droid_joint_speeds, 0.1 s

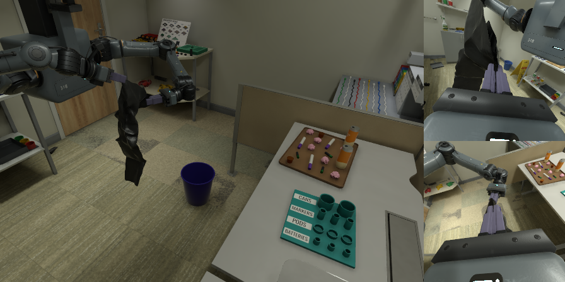R joints 133 65 -112 129 -25 24 -74, 425 -73 1228, 23 85 -47, 97 -25 1, 2. L joints 90 44 -111 91 10 78 -101, 435 64 1079, -58 -81 -3, -81 58 0, 6. Torso joints 374. Base. Camera 1094 -813 1581, -30 78 -56, 92 38 4

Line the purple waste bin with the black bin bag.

[0.00, 0.01, 0.00, 0.00, -0.01, 0.01, 0.00, 1.00, 0.00, 0.00, 0.00, 0.00, 0.00, -0.01, 0.00, 1.00, 0.000, -0.163, 0.151, -0.14]
